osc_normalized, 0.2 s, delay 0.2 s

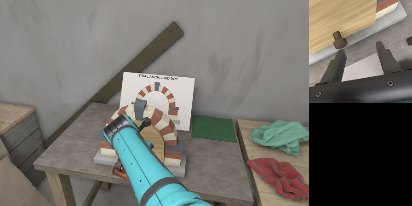R 602 75 154, 50 -28 -82, -49 -87 1, 54. Base. Camera 4 84 696, 88 -7 -48, -7 -100 2

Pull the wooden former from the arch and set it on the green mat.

[0.057, 0.006, -0.066, -0.004, -0.018, 0.048, 0.02, 0.000, 0.000, 0.000]
